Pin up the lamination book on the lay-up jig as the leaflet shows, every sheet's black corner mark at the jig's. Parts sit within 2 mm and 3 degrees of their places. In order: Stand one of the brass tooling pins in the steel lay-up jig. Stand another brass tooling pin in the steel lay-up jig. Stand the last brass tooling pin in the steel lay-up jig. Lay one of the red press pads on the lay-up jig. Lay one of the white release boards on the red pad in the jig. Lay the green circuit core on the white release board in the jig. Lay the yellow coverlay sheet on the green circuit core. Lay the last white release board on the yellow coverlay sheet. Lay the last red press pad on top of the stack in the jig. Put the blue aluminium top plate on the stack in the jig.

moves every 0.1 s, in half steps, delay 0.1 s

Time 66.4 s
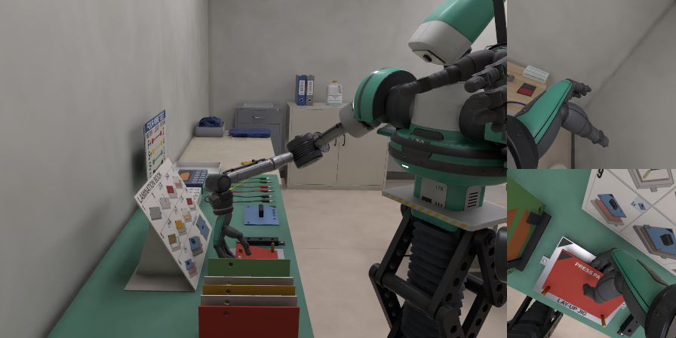C515 R500645532573566484433574495035t516528624i521576625m504579625r488576622l472584609e548580591 L555512371407528477479508597096t515512623i521394624m504394625r487393622l472396602e620583412

R470488500500498516500t500496501i500498500m500497501l500496500
R472478500500498514500m500496500l500496500
R482460499500498512500t500499500m500496500l500496500
R488446498500496512500m500496500l500496500
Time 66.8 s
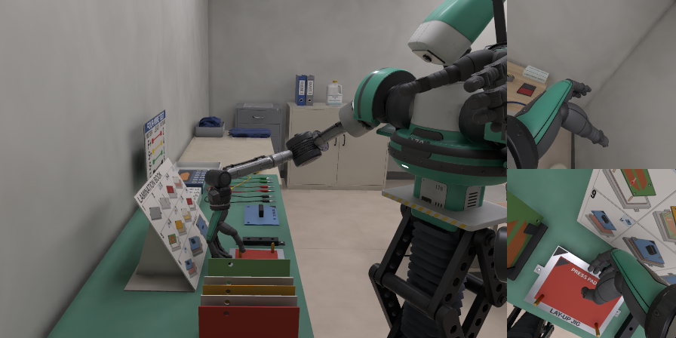C515 R494642532566574486425566494037t515523625i521573625m504575625r488572622l472579609e548579592 L555512371407528477478508597096t515512623i521394624m504394625r487393622l472396602e620583412

R495444491496488513500i500498500l500496500
R502450484492480513500l500497500
R507458475488474512500
R508462471488468512500
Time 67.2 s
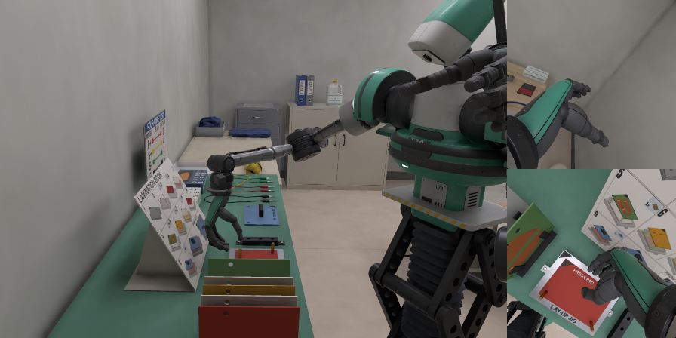C515 R494631529559580490420557481034t515523624i521571625m505572625r488572622l472574609e548575596 L555512371407528477478508597096t515512623i521394624m504394625r487393622l472396602e620583412

R509464466487466510500
R509464462485466510500
R514466454486466512500
R516468443486466512500
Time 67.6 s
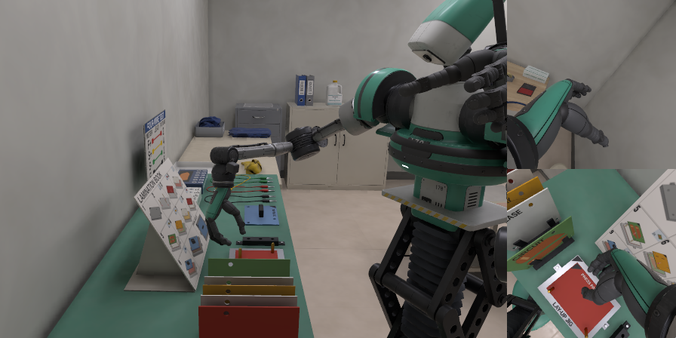C515 R495624521554584496423548457034t515523624i521571625m504572625r488572622l472574609e547575595 L555512371407528477478508597096t515512623i521394624m504394625r487393622l472396602e620583412

R519472435486466512500
R518472431486466512500
R520472428488466512500
R520474428487468510500
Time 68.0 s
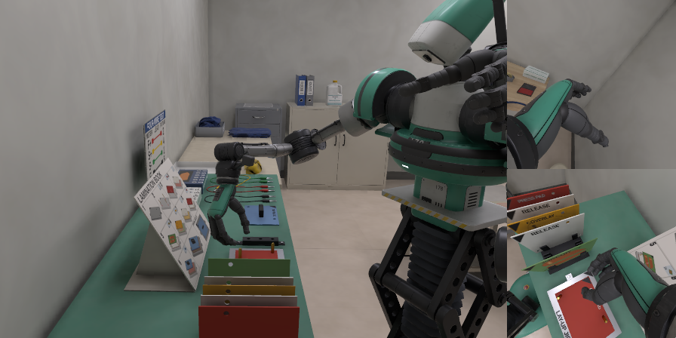C515 R499619509548588500432537437034t515523624i521571625m504572625r488572622l472574609e545576591 L555512371407528477478508597096t515512623i521394624m504394625r487393622l472396602e620583412

R520482428485468510500
R520490428486466512500
R520496428486466512500
R518498429486466512500
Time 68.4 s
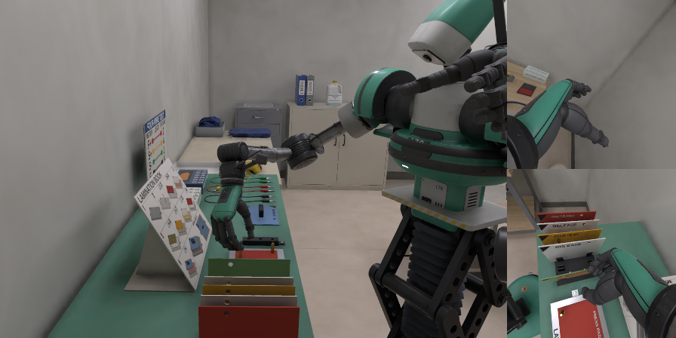C515 R503616494541591502447526419034t515523624i521571625m504572625r488572622l472574609e543579582 L555512371407528477478508597096t515512623i521394624m504394625r487393622l472396602e620583412

R520500430486466512500
R521500432486468512500
R518500439486468512500
R515502449486466512500
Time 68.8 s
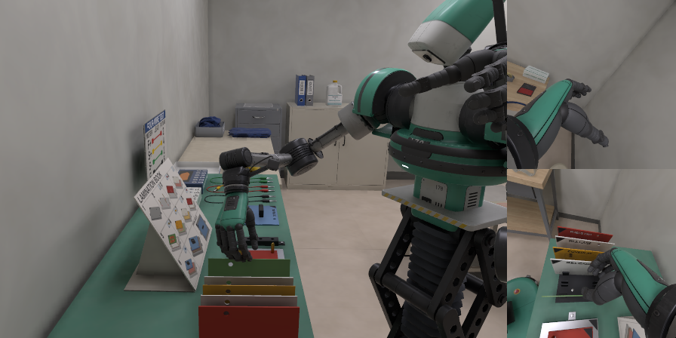C515 R507616478531595501469511406034t515523624i521571625m504572625r488572622l472574609e541581571 L555512371407528477478508597096t515512623i521394624m504394625r487393622l472396602e620583412

R511506464486466512500
R509510477488468512500
R506510483487470510500
R506506485489474510500
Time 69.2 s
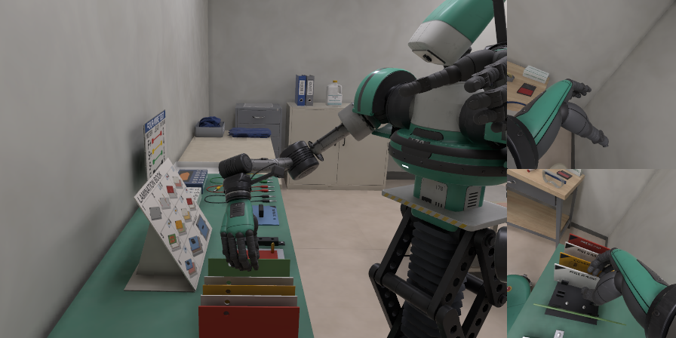C515 R508618472523597499492501400034t515523624i521571625m504572625r488572622l472574609e541582566 L555512371407528477478508597096t515512623i521394624m504394625r487393622l472396602e620583412

R505504489493482507500
R503502495496492503500
R500500500
hold
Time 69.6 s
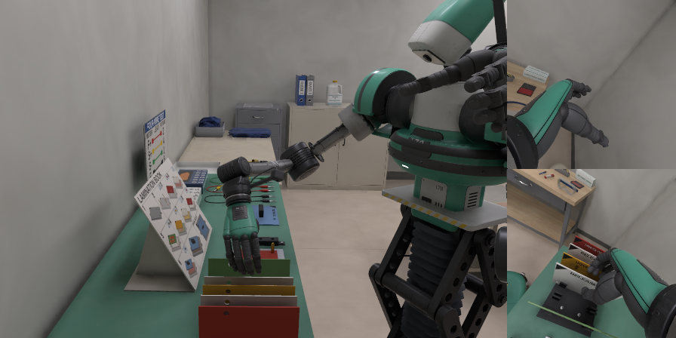C515 R509618470521598497500497400034t515523624i521571625m504572625r488572622l472574609e541582565 L555512371407528477478508597096t515512623i521394624m504394625r487393622l472396602e620583412

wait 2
R502510498502500500500t500503500i500496500m499496500r500496500l500496500
R501522494504500499500t500506499i500497500m500498500
R501534494504500499500t500501500i500499500m500498500l500499500
R499540496504500501500t500503500i500499500m500498500l500499500
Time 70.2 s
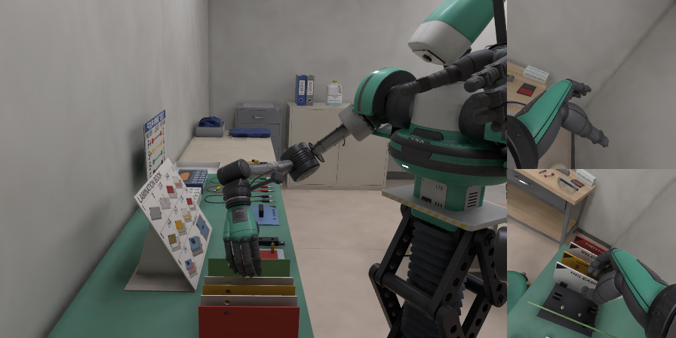C515 R509621470521598499500499400028t515526624i521568625m504569625r488568622l472571609e542583563 L555512371407528477478508597096t515512623i521394624m504394625r487393622l472396602e620583412

R502536500t501511498i500494499m500496499
R501526506t500502500i500499500m500499500
R501512508t499497501
R499504504
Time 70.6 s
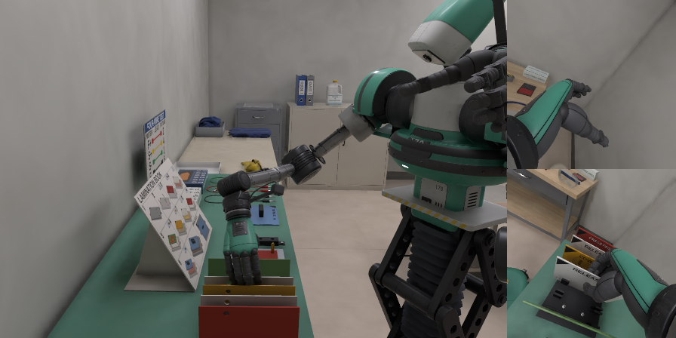C515 R509627470520598500500500400019t516533623i521565625m504567625r488568622l472570609e543584563 L555512371407528477478508597096t515512623i521394624m504394625r487393622l472396602e620583412

hold
R500500500
Rt500499500
hold
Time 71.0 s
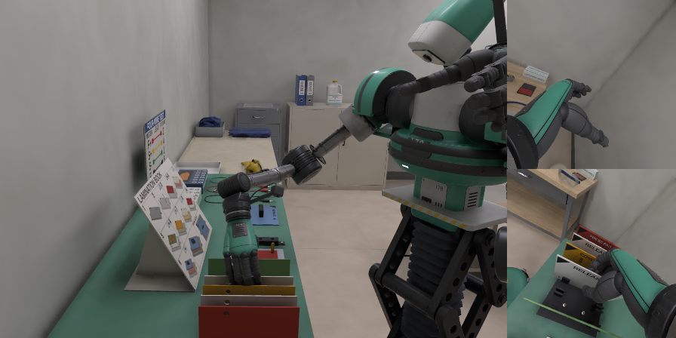C515 R509628470520598500500500400026t515527625i521567625m504568625r488568622l472570609e543584563 L555512371407528477478508597096t515512623i521394624m504394625r487393622l472396602e620583412

hold
Rt501509500i500497500m500502500r500505500l500509500
Rt503520496
Rt504526490m500502500l500508500
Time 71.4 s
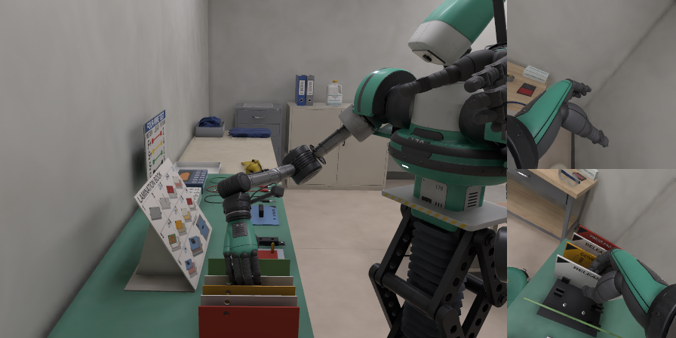C515 R509628470520598500500500400025t515528625i521567625m504568625r488569622l472573610e543584563 L555512371407528477478508597096t515512623i521394624m504394625r487393622l472396602e620583412

Rt505526488
Rt504521489
Rt503518490i501498500
Rt503518488i501494500
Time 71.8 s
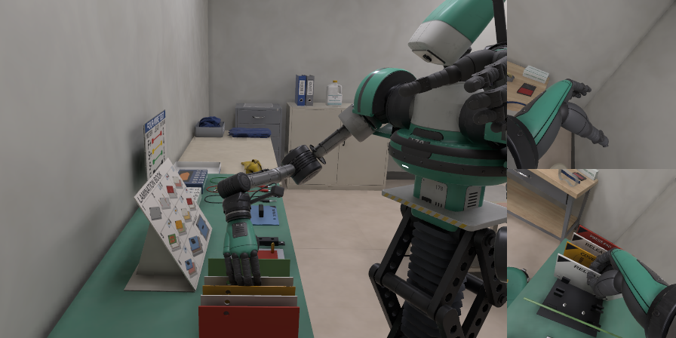C515 R509628471520598500500500400000t520555616i521568626m504570625r488573622l472580610e543584564 L555512371407528477479508597096t515512623i521394624m504394625r487393622l472396602e620583412

Rt503519486i500492499
Rt502519485i500490498m500498500
Ri499489497m500497499
Rm500495499
hold
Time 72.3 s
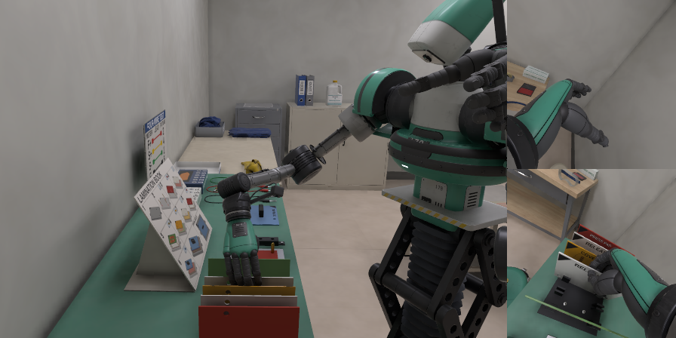C515 R509628471520598500500500400000t520558615i522570626m504571626r488573622l472580610e543584564 L555511372407528477479508597096t515512623i521394624m504394625r487393622l472396602e620583412

R501496494
R501492494
R501484496498502498500
R501472496492502499500
R502460498486502500500e499494520
R506448499478504499500
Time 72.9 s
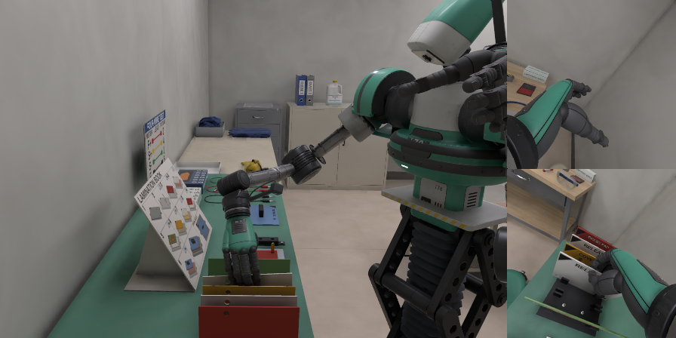C515 R508625471521598495499495400000t518559614i521570626m504571626r488573622l472580610e543584566 L555512371407528477479508597096t515512623i521394624m504394625r487393622l472396602e620583412

R508438501470506500500
R507436505468506501500m500498498r500500499
R501432508472506500500t503514488m500496498
R499420504484504500500t503513490i499488497m500495497r500499499
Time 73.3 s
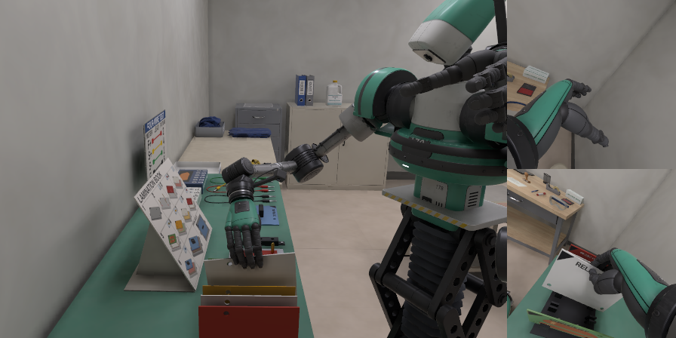C515 R509612471520594474495474404000t519562612i522571626m504572625r487574621l472580610e546586574 L556512371407528477478508597096t515512623i521394624m504394625r487393622l472396602e620583412

R498412502494502499500t503512490m500493497r500498499
R497412508503504495500t502512491m500492498
R497426521509510491500i500490498m500491498r500497500
R495444533516516486500
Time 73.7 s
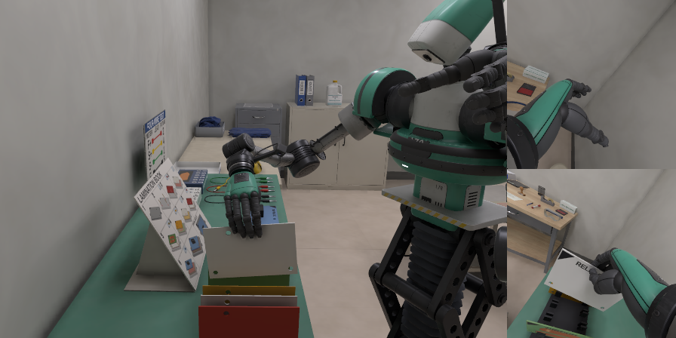C515 R509595473521594473490475404000t519562612i521571626m504571625r487573621l472580610e542581575 L555512371407528477478508597096t515512623i521394624m504394625r487393622l472396602e620582412

R492458544522520481500
R492468544523522479500
R492472542523522479500
R491476538521522477500
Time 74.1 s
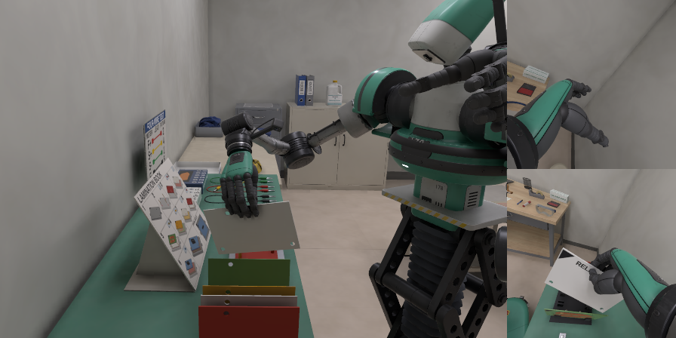C515 R508588481530594482475490404000t519562612i521571626m504570625r487572621l472580610e540577578 L555512371407528477479508597096t515512623i521394624m504394625r487393622l472396602e620583412

R491482538521522477500
R491492538523522479500
R491502538523522479500
R493506537523522479500
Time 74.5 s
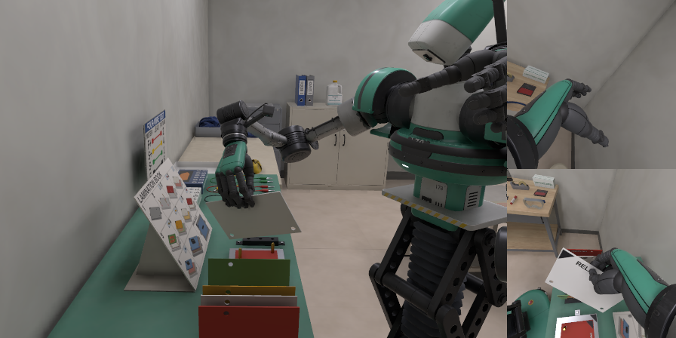C515 R506586490544589492458513410000t519562612i521571626m504570625r487572621l472580610e537571580 L555512371407528477478508597096t515512623i521394624m504394625r487393622l472396602e620582412

R493508537521522477500
R491506538521524479500
R491510538523524479500
R491520540523522479500
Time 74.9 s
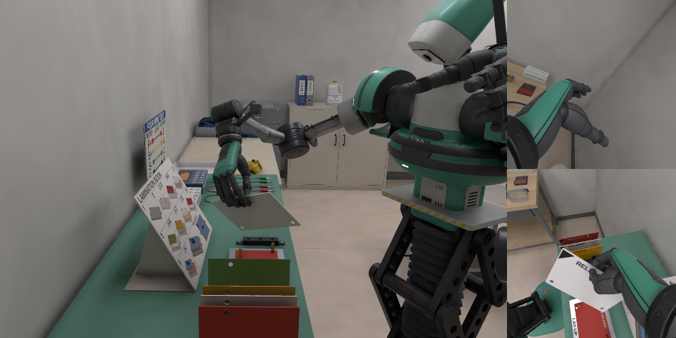C515 R505587498557582497447534422000t519562612i521571626m504570625r487572621l472580610e537569582 L555512371407528477479508597096t515512623i521394624m504394625r487393622l472396602e620582412

R491536540523522477500
R491552540523522477500
R493564539523522479500
R493568539521522479500
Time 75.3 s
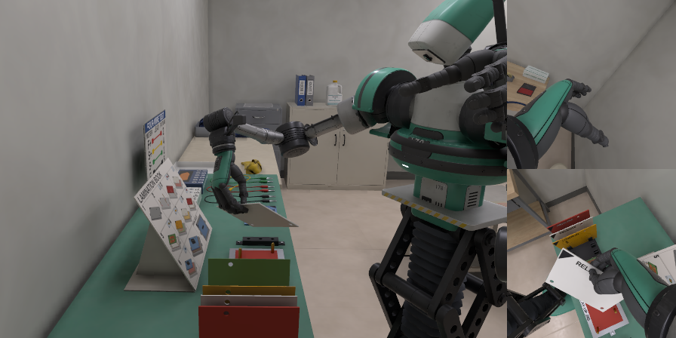C515 R504595505568573499444552436000t519562612i521571626m504570625r487572621l472580610e537569583 L555512371407528477478508597096t515512623i521394624m504394625r487393622l472396602e620582412

R491570540521522479500
R491570540523522479500
R491568540523522479500
R493564539523522479500
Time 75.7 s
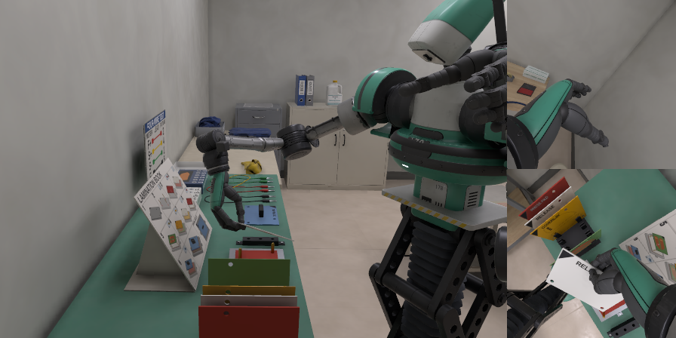C515 R502610513579562498444570455000t519562612i521571626m504570625r487572621l472580610e539571584 L555512371407528477478508597096t515512623i521394624m504394625r487393622l472396602e620582412

R493560539523524479500
R494556541523524479500
R494554541521522479500
R494552541521522479500
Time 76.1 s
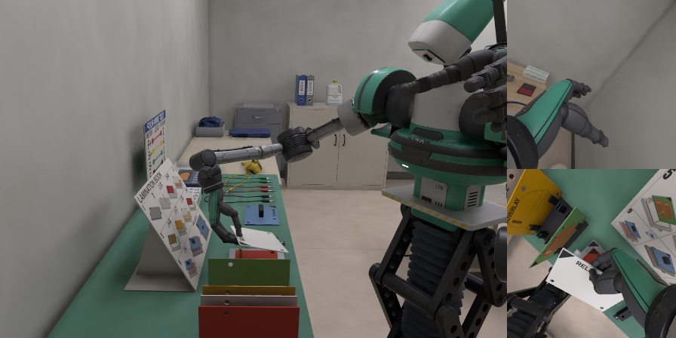C515 R501622522587549493451584477000t519562612i521571626m504570625r487572621l472580610e539573582 L555512371407528477478508597096t515512623i521394624m504394625r487393622l472396602e620582412

R493552539523522479500
R493548537522520481500
R494542531518518483500
R497526521512512488500
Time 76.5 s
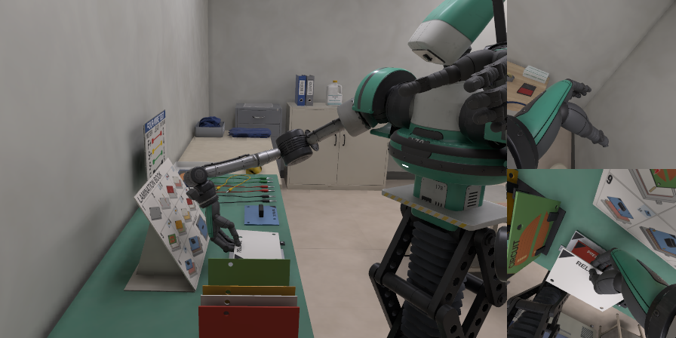C515 R500632529592537486462592497000t519562612i521571626m504570625r487572621l472580610e538574578 L555512371407528477478508597096t515512623i521394624m504394625r487393622l472396602e620582412

R499512510
hold
hold
hold
R502502500499498504500
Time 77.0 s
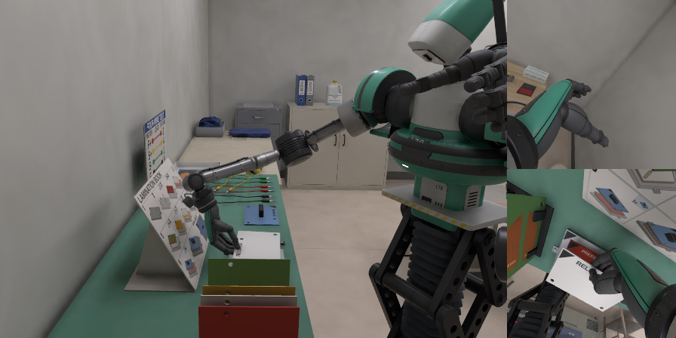C515 R500635531592535484465594502000t519562612i521571626m504570625r487572621l472580610e538574575 L555512371407528477478508597096t515512623i521394624m504394625r487393622l472396602e620582412

R502506500497494508500
R504508501495492511500
R504510501495492511500
R504512501495494509500
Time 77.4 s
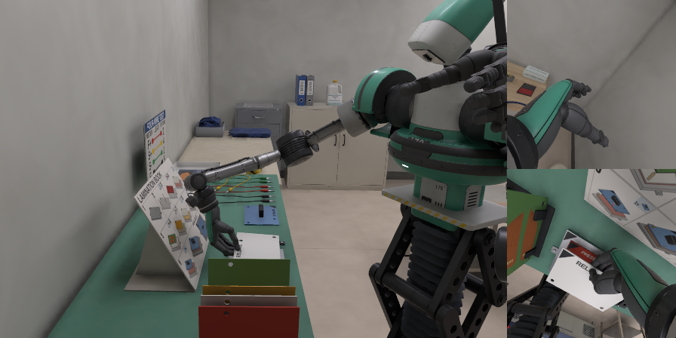C515 R500636532591539487461592499000t519562612i521571626m504570625r487572621l472580610e539575577 L555512371407528477478508597096t515512623i521394624m504394625r487393622l472396602e620582412

R502514502
R500514500
R500516500499500496500
R500514500
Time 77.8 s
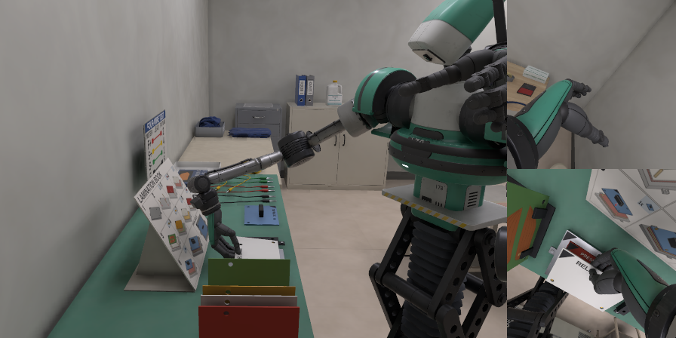C515 R500640532590542488457590496000t519562612i521571626m504570625r487572621l472580610e540576578 L555512371407528477478508597096t515512623i521394624m504394625r487393622l472396602e620582412

R500514500501500496500
R500508500
R500504500
hold
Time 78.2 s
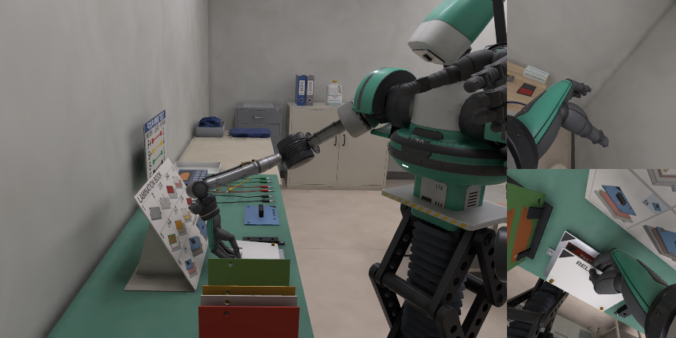C515 R500642532591540488459591496000t519562612i521571626m504570625r487572621l472580610e539576575 L555512371407528477478508597096t515512623i521394624m504394625r487393622l472396602e620582412

hold
hold
R500500500500500502500t501506496i500495499m500499500r500501500
R500500500499500504500t501500500i500499500m500499500r500499500
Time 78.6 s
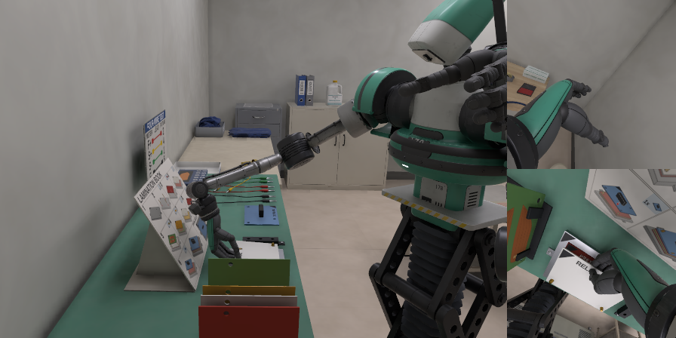C515 R500642532591540488459591496000t519562612i521572626m504570625r487572621l472580610e539577575 L555512371407528477478508597096t515512623i521394624m504394625r487393622l472396602e620582412

R502500500499500508500t500499500i500501500m500501500r500501500l500501500
R504500499500500514500t500498500i500501500m500501500r500501500l500502500e509498535
R506502501501500522500i500502500m500502500r500503500l500503500
R508504501500500526500t500498500i500502499m500502499r500503500l500503500
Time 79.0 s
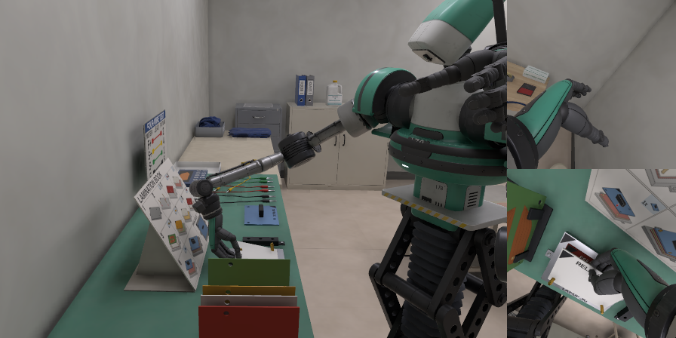C515 R501643532586549489450586496000t519560613i522575627m504573626r487574621l472583610e541577582 L555512371407528477479508597096t515512623i521394624m504394625r487393622l472396602e620583412

R504504499500500526500t498481507i500504499m500505499r500506500l501503500
R498502500499500524500t497473510i499502499r500504500l500503500
R488502500499500522500t497473509i499500499r500501500l500501500
R478500499499500520500t498481505r500497500l500499500
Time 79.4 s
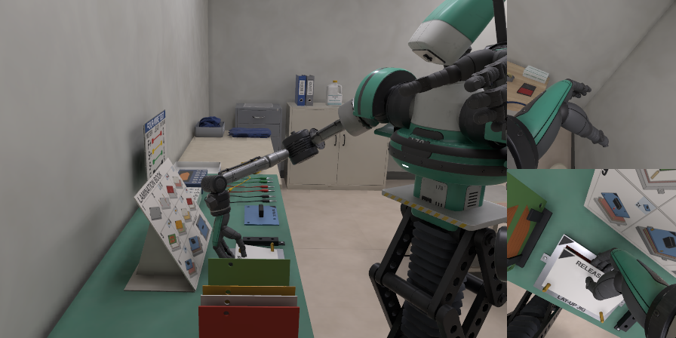C515 R501644532577562489437577495024t517539621i521578625m504578625r487579621l472586610e544576589 L555512371407528477479508597096t515512623i521394624m504394625r487393622l472396602e620583412

R470494500501500518500t499489502i500498499m501499500r500496500l500497500
R470486500500500516500t500493501i500498500m500497500r500496500l500496500
R476466499500500514500i500498500m500496500r500496500l500496500
R486448500498500512500i500497500m500495500l500497500
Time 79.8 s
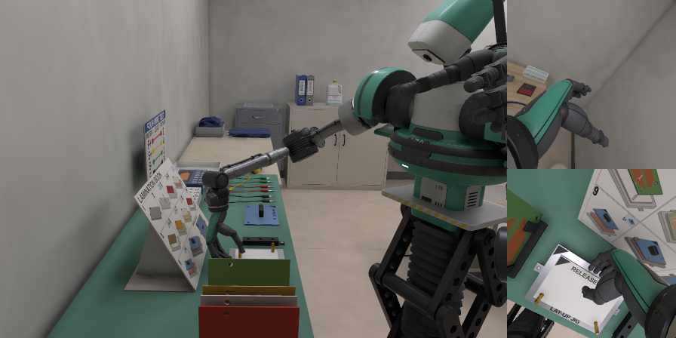C515 R494642531568572488427568495037t515524624i521576625m504576625r487573621l472581610e545575592 L555512371407528477478508597096t515512623i521394624m504394625r487393622l472396602e620583412

R493442497496494513500t500499500i500496500m500496500l500496500
R499446490494484513500l500496500
R504454483490474512500l500495500
R507460479488470512500l500496500
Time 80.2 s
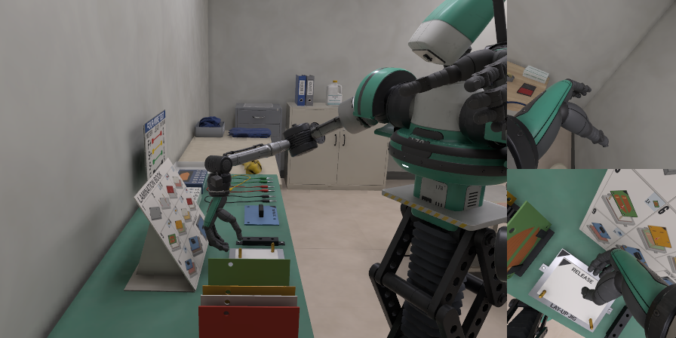C515 R493632530562578491422561487034t515523624i521572625m504572625r487572621l472577610e545572595 L555512371407528477478508597096t515512623i521394624m504394625r487393622l472396602e620583412

R511466476486466512500
R511466476486466512500
R512466472483466510500
R515468464483466510500
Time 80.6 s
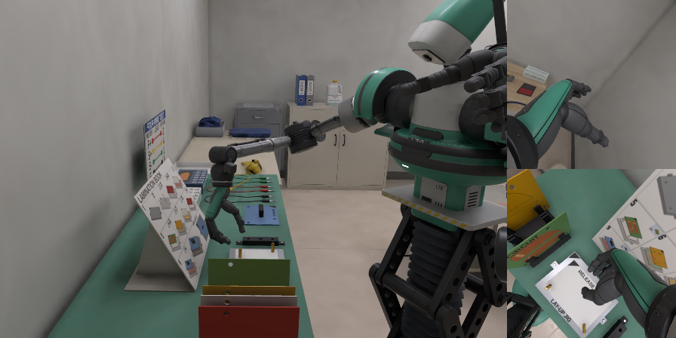C515 R495625526557582497423552463034t515523624i521572625m504572625r487572621l472574610e545570597 L555512371407528477478508597096t515512623i521394624m504394625r487393622l472396602e620583412

R518472455486466512500
R519472451486466512500
R521472451486466512500
R521474451486466512500
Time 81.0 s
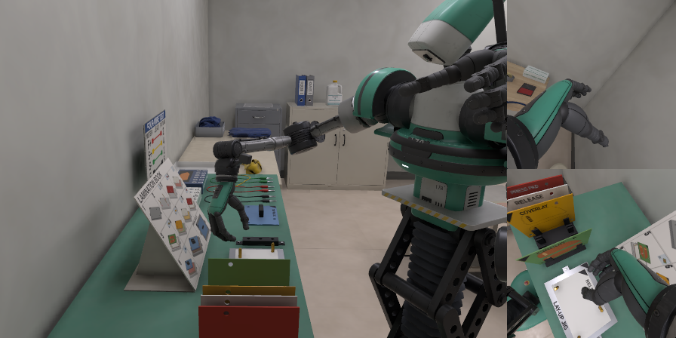C515 R499618515549587501433539437034t515523624i521572625m504572625r487572621l472574610e545571596 L555512371407528477478508597096t515512623i521394624m504394625r487393622l472396602e620583412

R521480451486466512500
R522488453486466512500
R520496453484466512500
R521498451483466510500
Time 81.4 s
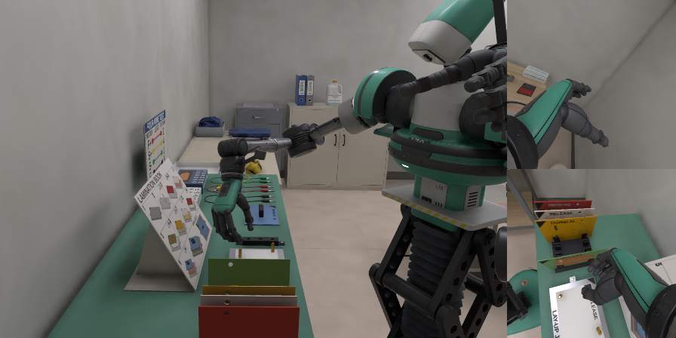C515 R503616505540592503448525418034t515523624i521572625m504572625r487572621l472574610e544573592 L555512371407528477478508597096t515512623i521394624m504394625r487393622l472396602e620583412

R522500453485466510500
R520498453486466512500
R518500457486466512500
R515502466486466512500e496506484
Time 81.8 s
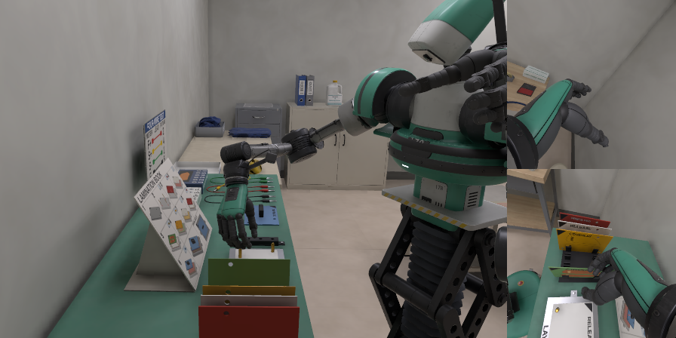C515 R506616497533594502466514407034t515523624i521572625m504572625r487572621l472574610e543575588 L555512371407528477478508597096t515512623i521394624m504394625r487393622l472396602e620583412

R513506476484466512500
R508508485486466512500
R506510487486468512500
R507508489487474510500
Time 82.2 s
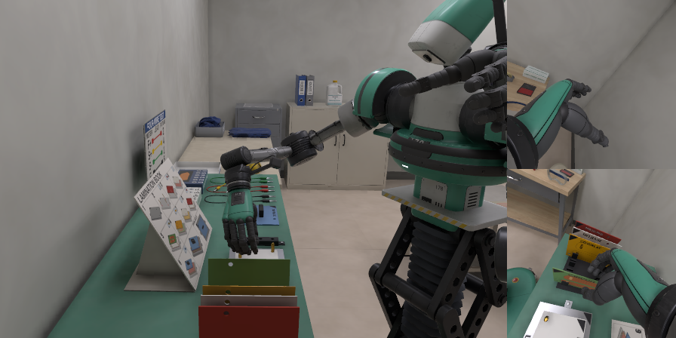C515 R508617492524597499489502401034t515523624i521572625m504572625r487572621l472574610e543577586 L555512371407528477478508597096t515512623i521394624m504394625r487393622l472396602e620583412

R505506493493484505500
R502502498496492503500
hold
hold
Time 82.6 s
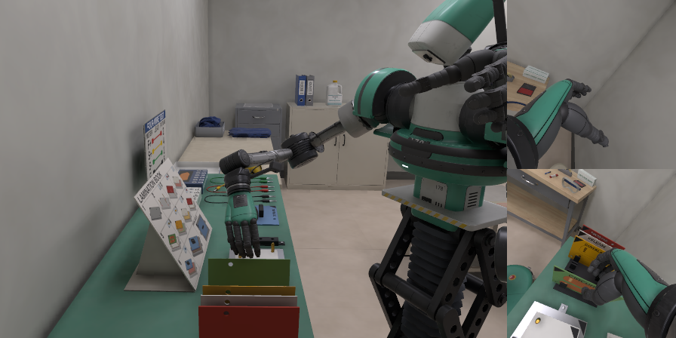C515 R509618490521598497500496400034t515523624i521572625m504572625r487572621l472574610e543578584 L555512371407528477478508597096t515512623i521394624m504394625r487393622l472396602e620583412

R502510502t500501500i500499500m500498500r500497500l500498500
R504522501498500500500t500503500i500497500m500496500r500496500l500496500
R504536501496500501500
R502542502496500501500i500497500
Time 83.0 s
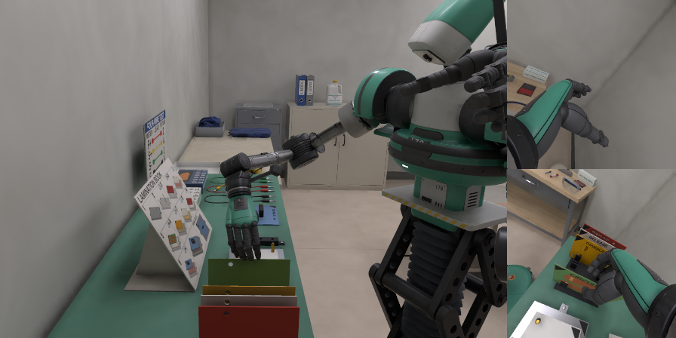C515 R509621490521598496500496400030t515524624i521570625m504569625r487569621l472571610e544579584 L555512371407528477478508597096t515512623i521394624m504394625r487393622l472396602e620583412

R501536504t500505499m500499500
R501526506t499500500i500500501
R501514506t500503500i500499500m500499500
R501506504t501510498i500495499m500497499
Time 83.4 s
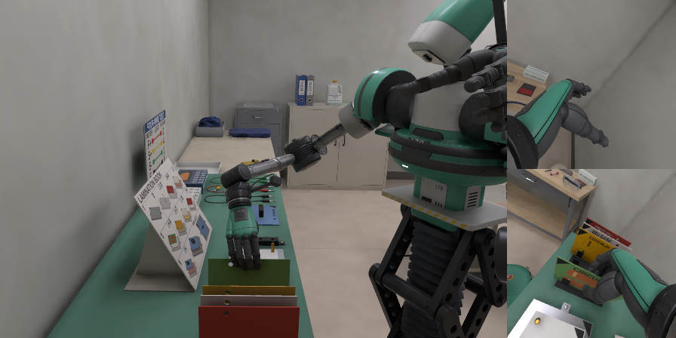C515 R509628491521598494500494400026t515527624i521568625m504567625r487568621l472570610e546581585 L555512371407528477478508597096t515512623i521394624m504394625r487393622l472396602e620583412

Rt500499500i500499500m500501500
hold
Ri501502501
Rt500497501
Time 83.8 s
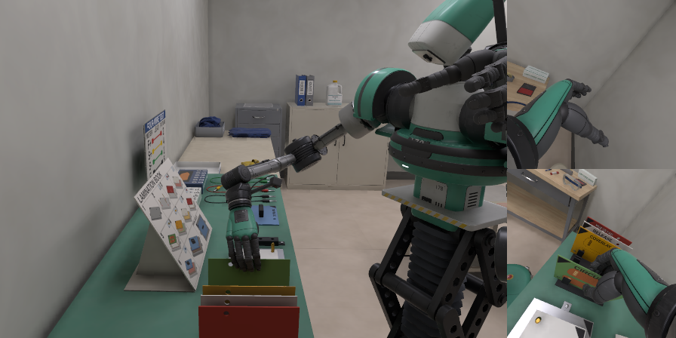C515 R509629491521598494500494400026t515527624i521567625m504568625r487568621l472570610e546581585 L555512371407528477478508597096t515512623i521394624m504394625r487393622l472396602e620583412

Rt501505501i500497500m500502500r500505500l500509500
Rt502516498l500510500
Rt504526491
Rt504526489
